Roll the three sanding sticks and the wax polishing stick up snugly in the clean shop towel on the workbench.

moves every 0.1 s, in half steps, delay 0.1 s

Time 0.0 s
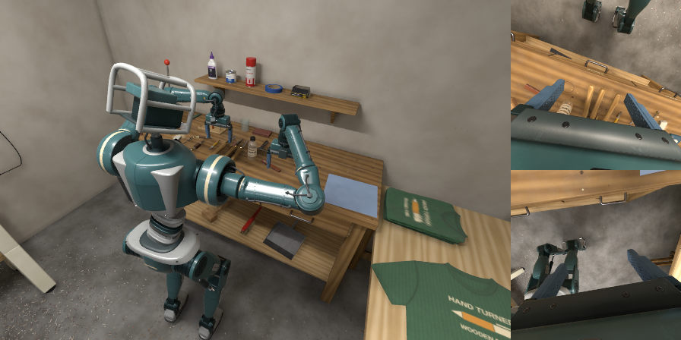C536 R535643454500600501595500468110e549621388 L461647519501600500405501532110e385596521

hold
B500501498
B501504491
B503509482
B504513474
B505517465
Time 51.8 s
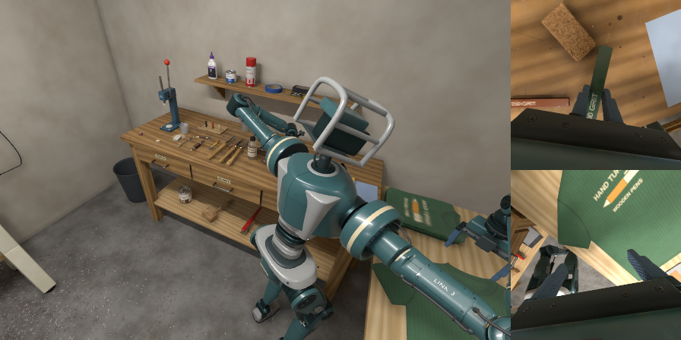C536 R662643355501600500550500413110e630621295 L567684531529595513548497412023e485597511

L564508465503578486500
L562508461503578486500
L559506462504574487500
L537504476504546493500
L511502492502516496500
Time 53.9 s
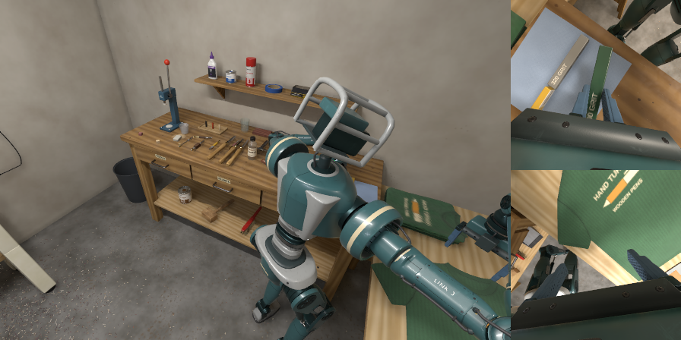C536 R662643355501600500550500413110e630622295 L614689496508591458401512507023e539656536

L529500472504538500500
L513500487503518499500
hold
hold
hold
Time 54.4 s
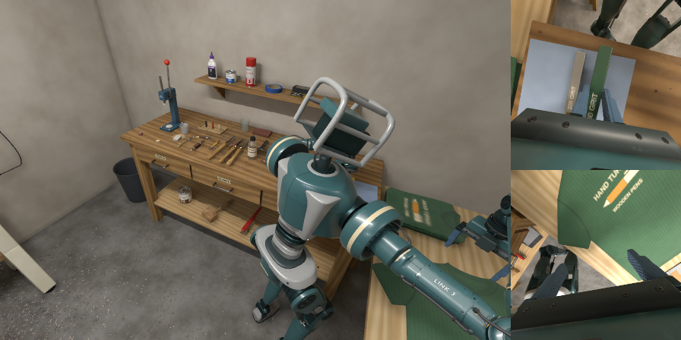C536 R662643355501600500550500413110e630622295 L621690490496592462408511537023e555658533

hold
hold
L499500497
hold
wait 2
L523510489
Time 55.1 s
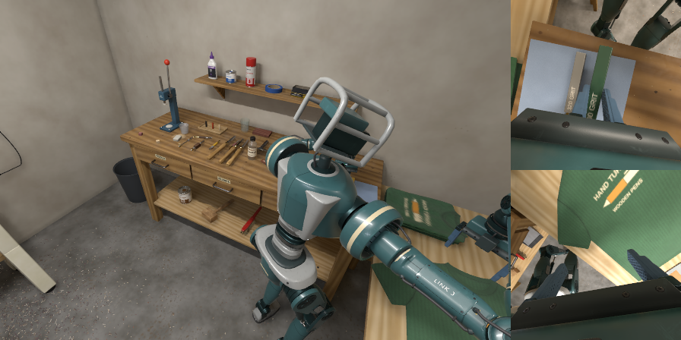C536 R662643355501600500550500413110e630622295 L621690489496592462408511537023e554658533

L547520477498498499500
L554524473
L547526477499498497500
L531528486
L515532496
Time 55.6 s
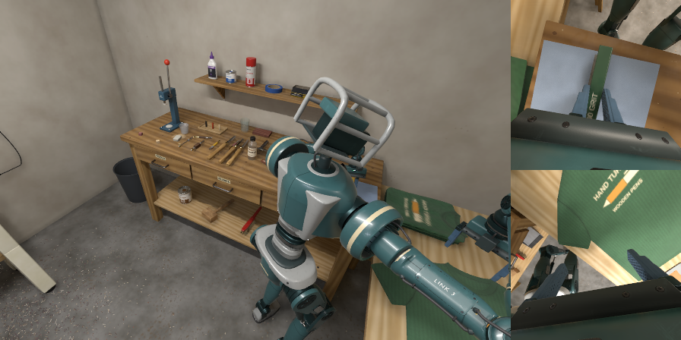C536 R662643355501600500550500413110e630622295 L632695484497592460408512536023e564661529

L506528505
L503520508
L502510505
hold
hold
L501502503500500500523
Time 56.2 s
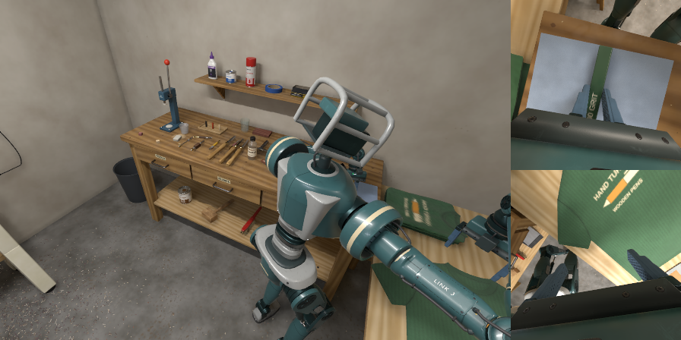C536 R662643355501600500550500413110e630621295 L633701485497592460408513536023e564663527

hold
hold
hold
hold
hold
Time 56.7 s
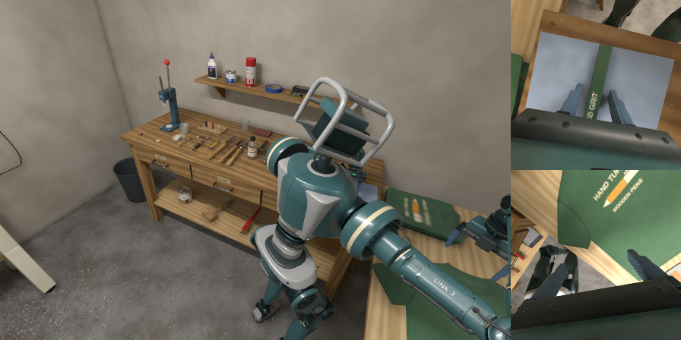C536 R662643355501600500550500413110e630622295 L633701485497592460408513536046e564663527

L501496498
L500480500
L500462500
L500452500
L495454502502496501503
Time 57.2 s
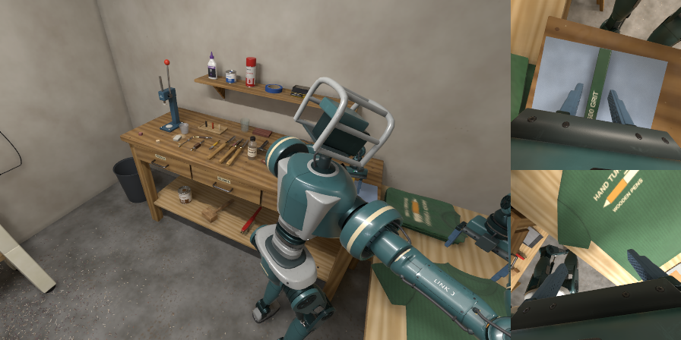C536 R662643355501600500550500413110e630622295 L634694485498592460407513536046e565660528

L471466517508482502500
L444476537515464505495
L416478557522448511500
L396474567526440515500
L385470570528438516500
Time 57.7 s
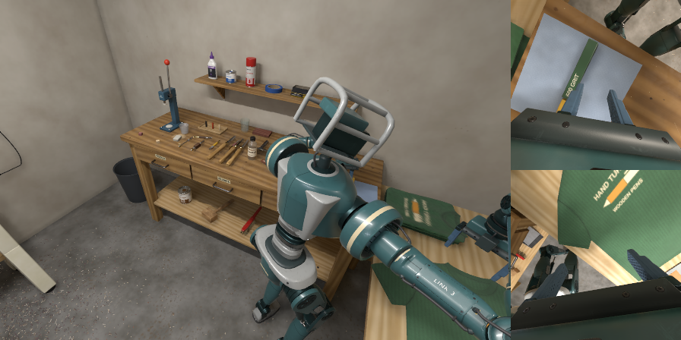C536 R662643355501600500550500413110e630622295 L620687494503596473400505508044e554656534

L381472568526442515500
L380476568522448515500
L380478568518454513500
L382482567515458510500
L380490568512462508500
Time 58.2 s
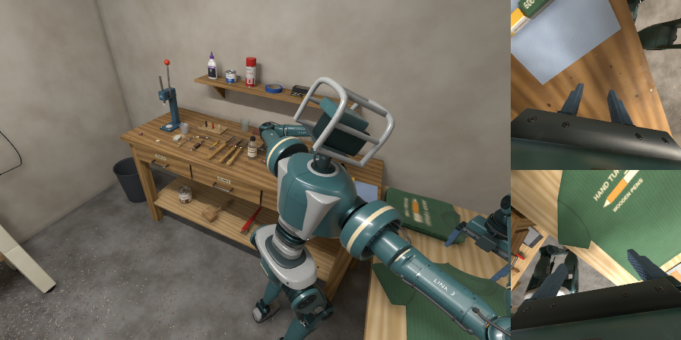C536 R662643355501600500550500413110e630622295 L588680512499600494409497459044e522642538

L380498570508468506500
L385506570507472504500
L387514571504476502500e394404412
L390522573501480498500e418428413
L394530575502484496500e438450422
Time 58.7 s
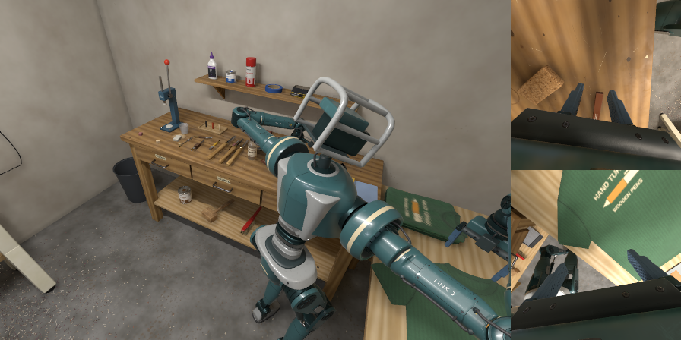C536 R662643355501600501550500413110e630621295 L556681531496600500423497436044e487616521

L399536573502488496500
L417534564500492496500
L437530551499494497500
L466518528
L489506508
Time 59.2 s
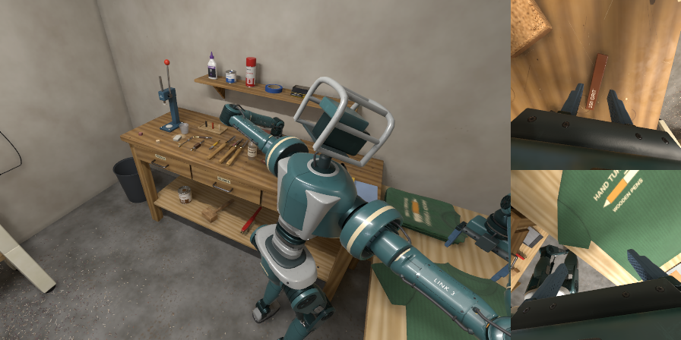C536 R662643355501600500550500413110e629621295 L533689547500600500429500429044e477607506

hold
hold
L499522502
L496544503
L496552503
L496546503500498500500
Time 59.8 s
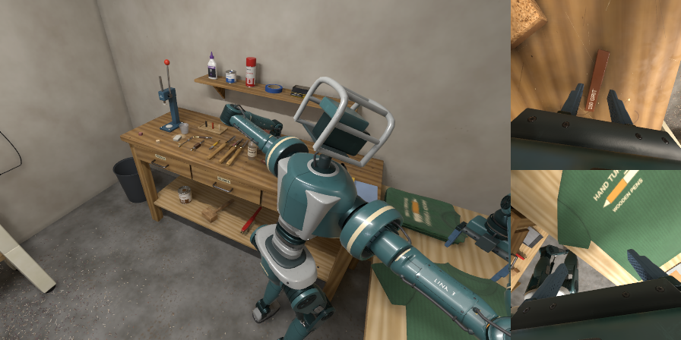C536 R662643355501600500550500413110e629621295 L532696548499600500429499429044e478608509

L497540501
L497532501
L500520500
hold
hold
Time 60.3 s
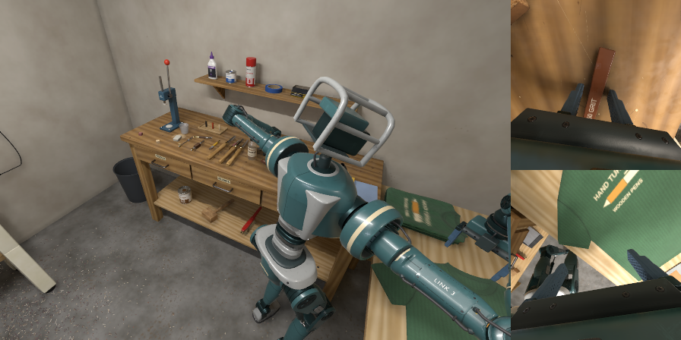C536 R662643355501600500550500413110e629621295 L532704548499600500430499429044e480610511

L500498500501500498460
L500500500500500500460
L500500500500500500460
L500500500500500500467
hold
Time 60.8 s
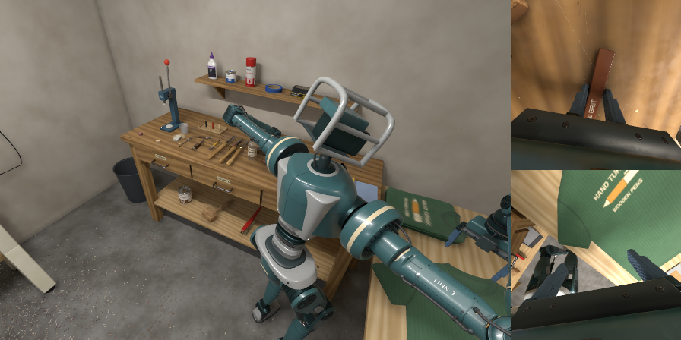C536 R662643355501600500550500413110e629621295 L532704548500600500430500429024e480609511

hold
L500496500
L500474500
L500452500e486494479
L500438500
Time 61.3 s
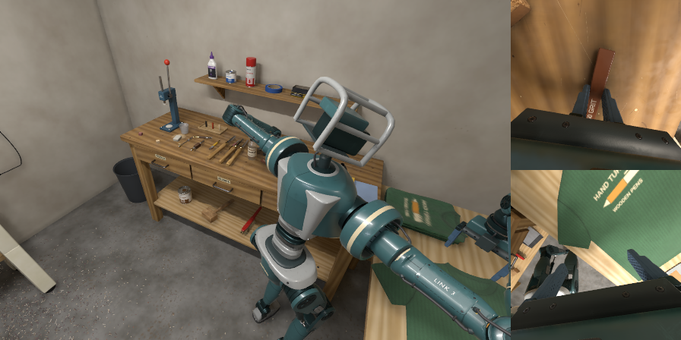C536 R662643355501600500550500413110e629621295 L532702548500600500430500429023e479609510

L500436500
L500460500
L500488500
hold
hold
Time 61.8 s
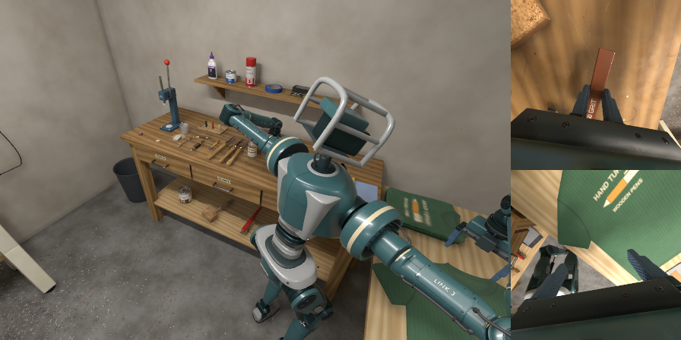C536 R662643355501600500550500413110e630621295 L532690548500600500430500429023e476607506

L527494486500516500500
L558488468500530500500
L583484454500540500500
L597482443500544500500
L604482438500544500500
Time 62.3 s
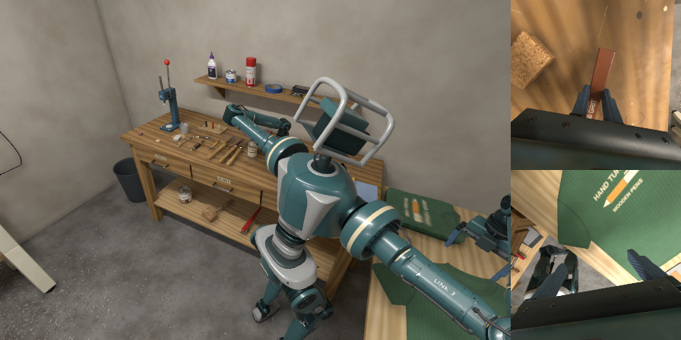C536 R662643355501600500550500413110e630621295 L546687540500600500415500447023e479609511

L607482437500542500500
L604484438500538500500
L605486436500536500500
L606486434500534500500
L605488436500530500500e631590556
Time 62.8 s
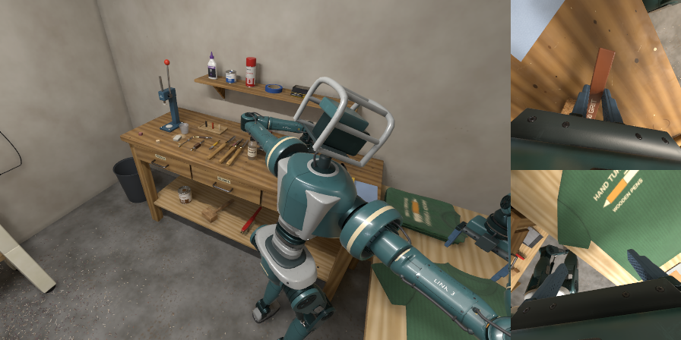C536 R662643355501600500550500413110e630621295 L575683523499600500402499481023e498626530

L606490434500528500500e643580540
L607490433501528498500
L606496430499528497500e647542506
L606498430498526499500e639498499
L603500431500524500500e632476490
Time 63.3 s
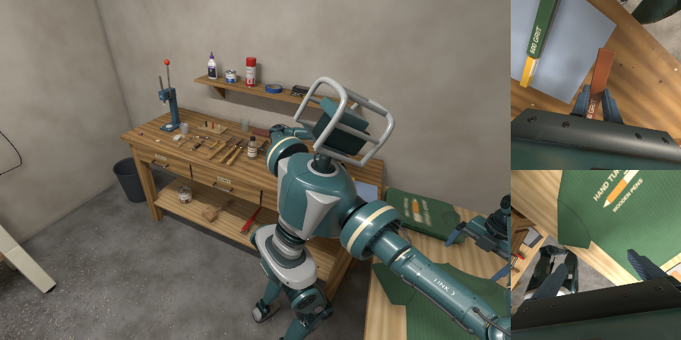C536 R662643355501600500550500413110e630621295 L604681505500600500400500508023e536645539

L606504430501524498500e627480478
L606512430499522497500e616482468
L603518431498522499500e613490456
L601528432498520499500e604504447
L595540433499518497500
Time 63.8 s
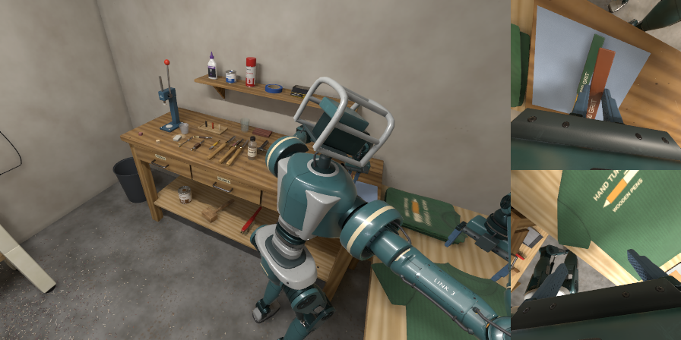C536 R662643355501600500550500413110e630621295 L632683487499600500404499528023e570640532

L576550446499514497500
L551550465499510497500
L527532482
L507512495498502499500
hold
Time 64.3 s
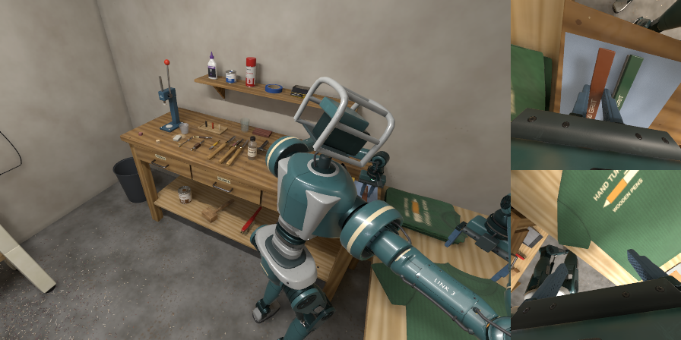C536 R662643355501600500550500413110e629621295 L647693477500600500407500537023e586644521

hold
L486520506
L473538509
L479540507
L490536502
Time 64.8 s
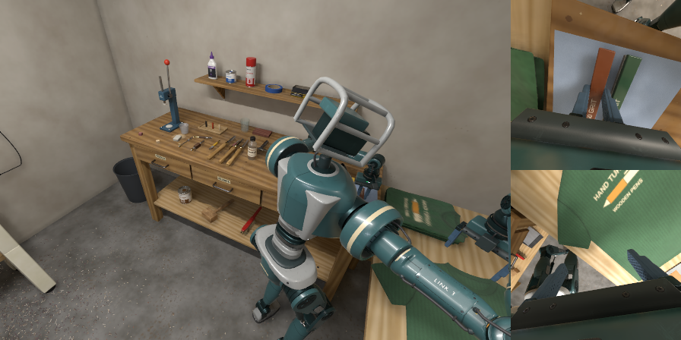C536 R662643355501600500550500413110e629621295 L643699478500600500407500538023e584646522

L498530499
L500520500
L500512500
hold
hold
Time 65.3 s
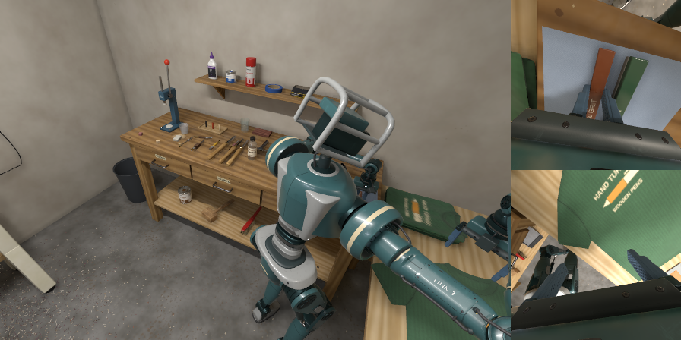C536 R662643355501600500550500413110e629621295 L643704478500600500407500538023e582650522

hold
L500502500500500500505
L500504500500500500514
L500506500500500500509
L500498500
L500478500
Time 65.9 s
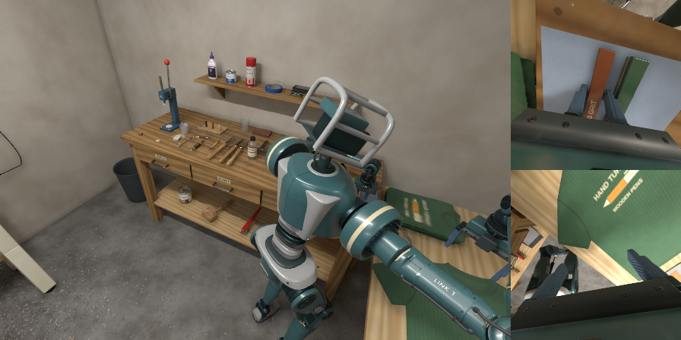C536 R662643355501600500550500413110e629621295 L643705478500600500407500538032e582650522

L500460500
L497460501
L494468504500500500540
L490482506500500500540
L488494507500500500540
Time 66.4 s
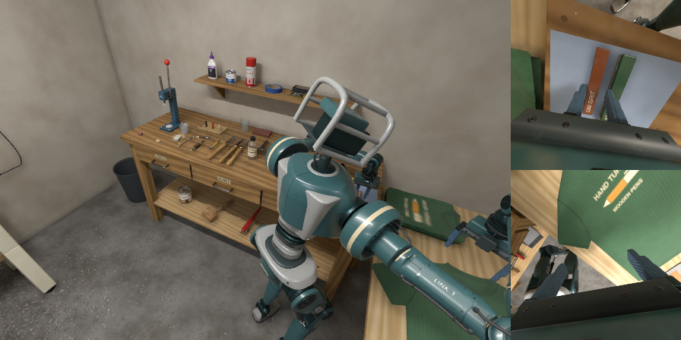C536 R662643355501600500550500413110e629621295 L642697478500600500407500538038e582646523

L485498508500500500538
L485502508
L488510507
L491522505
L496534503
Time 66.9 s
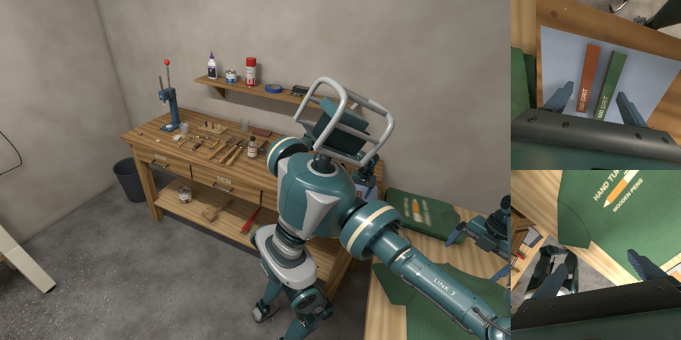C536 R662643355501600500550500413110e629621295 L638698480500600500407500538080e579646526

L499542502500500500496
L496528503
L492510503500500500496
L489500504500500500496
L489500504500500500496
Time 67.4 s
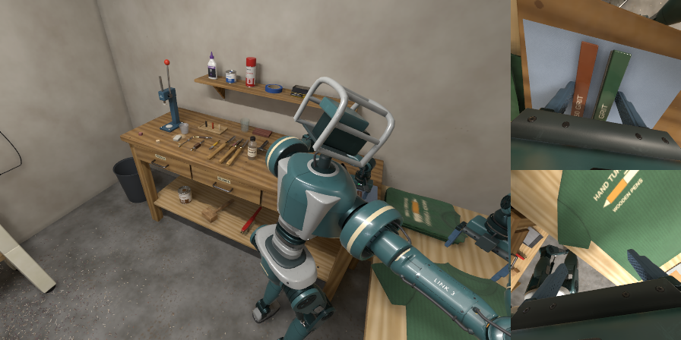C536 R662643355501600500550500413110e629621295 L637704481500600500407500538072e577650526

L495500502500500500496
L497500501500500500496
L500500500500500500496
L500500500500500500496
L500500500500500500496
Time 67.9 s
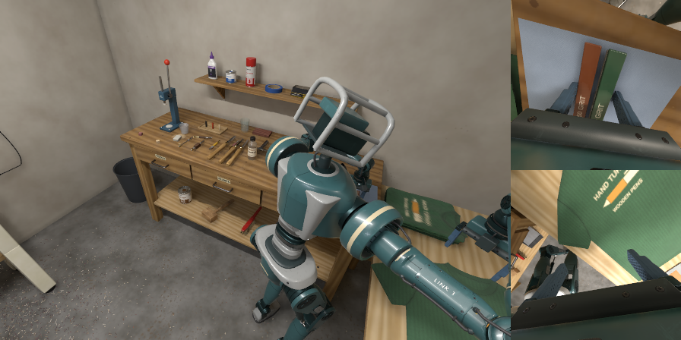C536 R662643355501600500550500413110e629621295 L636704481500600500407500538062e576650527

L500500500500500500496
L500500500500500500496
L500500500500500500496
L500500500502500501496
L500500500502500501496
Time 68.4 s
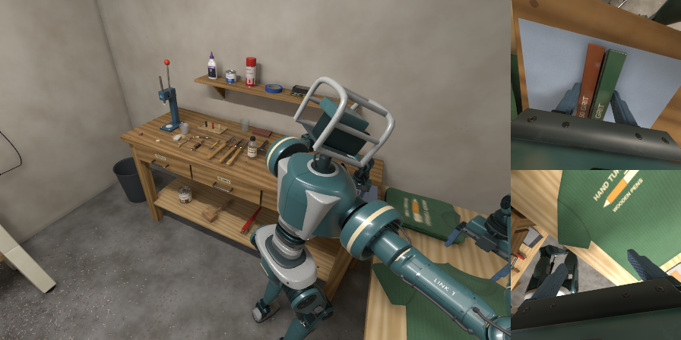C536 R662643355501600500550500413110e629621295 L636704481500600500407500538053e576650527

L500500500500500500496
L500500500500500500496
L500500500500500500496
hold
L500500500500500500496
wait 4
L500500500500500500505
hold
hold
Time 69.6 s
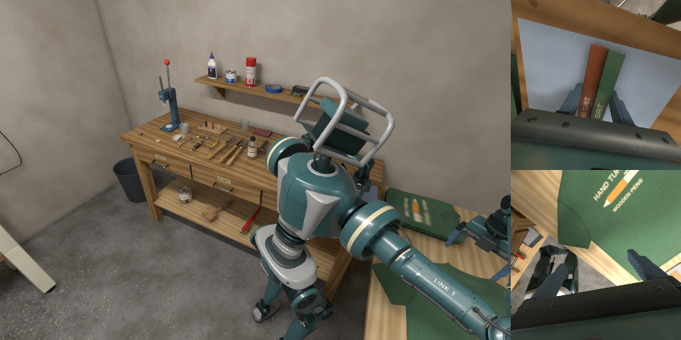C536 R662643355501600500550500413110e629621295 L636704481500600500407500538047e576649527

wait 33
L500500500500500500514
L500500500500500500511
hold
hold
L500498500
L500480500
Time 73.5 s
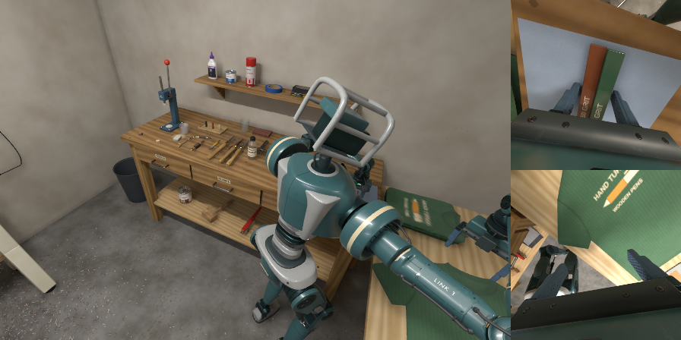C536 R662643355501600500550500413110e629621295 L636704481500600500407500538058e576649527

L500458500
L500446500
L500446500500500500496
L507450504500486500500
L513454509500466500496
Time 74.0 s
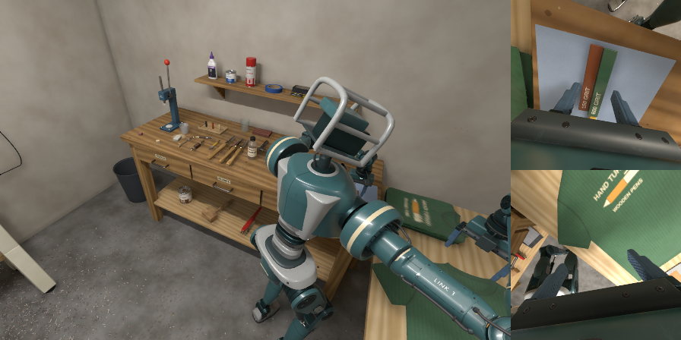C536 R662643355501600500550500413110e629621295 L636694481500600500407500538056e577645527

L521452512500446500496
L526446515500434500496
L530446517500428500496e516464495
R499502502500500500460 L530452517500424500496e516452495
R496520513500494500460 L530460517500424500496
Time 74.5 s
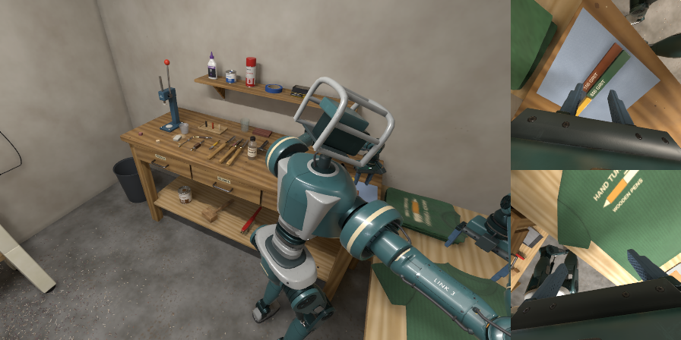C536 R662643355501600500550500413110e630621295 L641680485500600500401500489046e580638526

R493544532500486500460 L530464517500426500496
R491564558500480500460 L530472517500426500496
R493576581500476500460 L530478517500424500496
R498574595500474500460e596600572 L530486517501426498496
R500566605500474500460e590574585 L530492517501426498496
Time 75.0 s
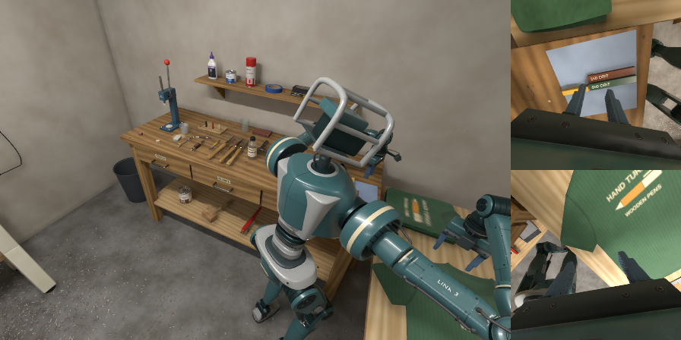C536 R661656366501600500561500421074e639631300 L649671490499600500432499427036e585631524

R500554609500476500461e579542588 L530498517500426500496
R500548612500478500500e571520591 L530504517500426500496
R503546615500480500500e565502595 L530512517500426500496
R505544616502482501500e556484595 L530518517500426500500
R503540615502482501500e547480595 L530526517500426500500
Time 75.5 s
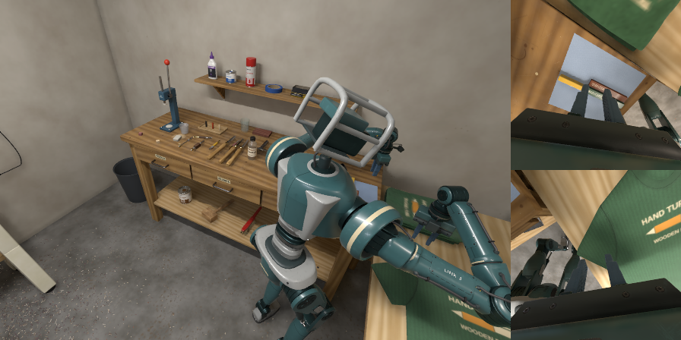C536 R660671396500600500577500437029e660642326 L657671494500600500495499400026e589631520

R501538614503484499500e539492602 L530530517501426498500
R499536615503484499500e529508608 L530538517501426498500
R497536619502484501500e520518617 L531544518500424500500
R495536618502486501500e510518614 L531550518500424500500
R494538615502488501500e501516610 L530556517500426500500
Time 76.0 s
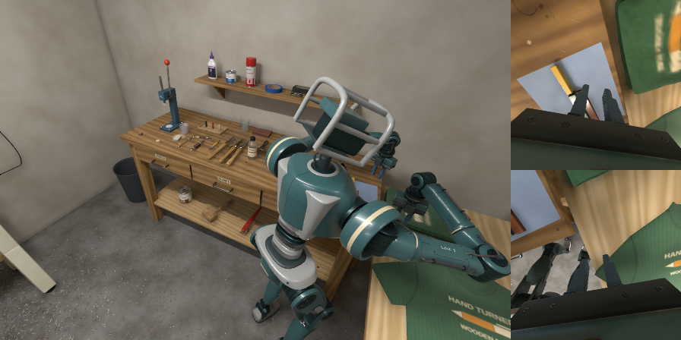C536 R659681427500600500587500450026e670642354 L665680499500600499561500421026e593634516

R497524579503492499500 L519540512503450499500
R500510531
L501500498501498498500
hold
hold
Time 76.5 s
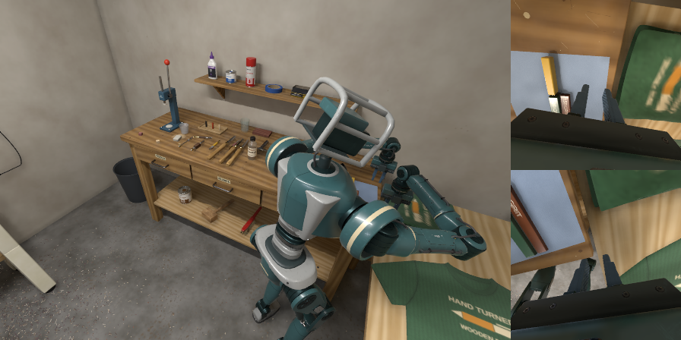C536 R658687444500600500590500456026e670644370 L669688501500600500585500448026e595638513

R500500500 L500500500
R498506517499498502500 L502506501500494500500
R493520564499492502500 L509522504500476500500
R489530595500490500500 L514532507499468502500
R488530592501490498500 L508522506499480502500
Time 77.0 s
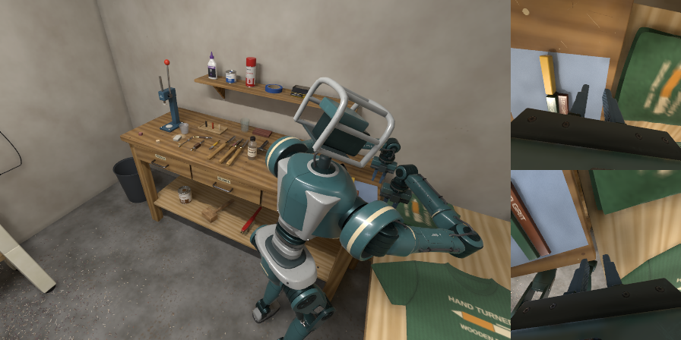C536 R658688449499600500591501458026e669645376 L670690502501600500589500454026e596639512

R491522567501494498500
R495510533 L500498500501498498500
hold
R502500501500500500500
hold
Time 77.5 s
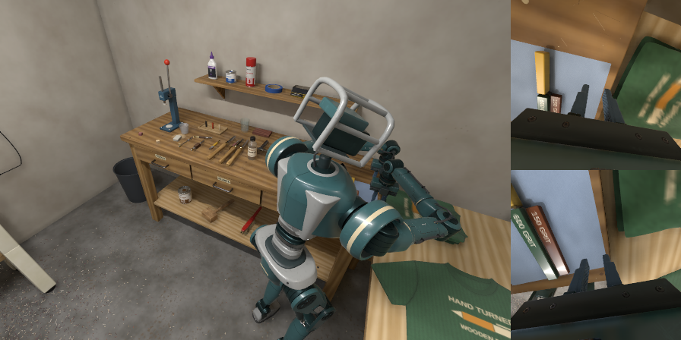C536 R655693464500600500592500462026e665646389 L671693503500600500593500463026e597640511

hold
R503522499 L504524497
R506542496 L507548495
R506546496 L507552495
R503536499 L506540496
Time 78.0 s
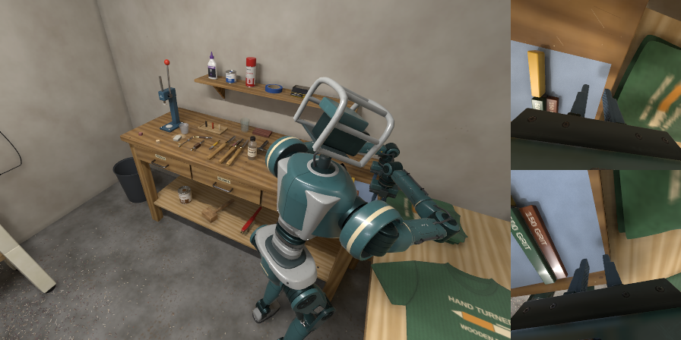C536 R656698464500600500592500462026e665648389 L672698502500600500593500463026e597642510

R500528500 L504532497
R498524499 L501526498
R500514500 L499514502
hold
hold
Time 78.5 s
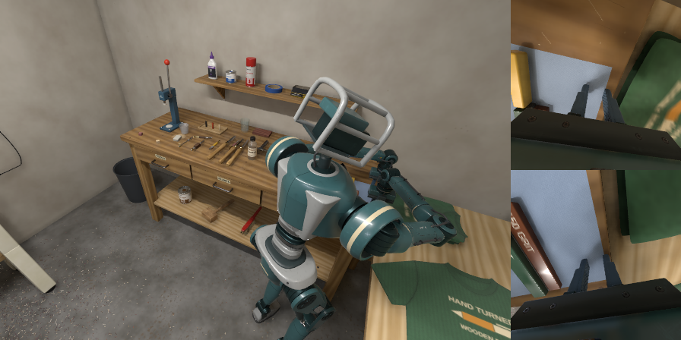C536 R656705463500600500592500462026e664652389 L673706501500600500593500463026e598645508

R500504500
R500506500
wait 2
R497506501500500500490 L496506503500500500490
R495506502500500500490 L494506504500500500490
R495506502498500499490 L493506505500500500490
R495506502498500499492 L494506504500500500492
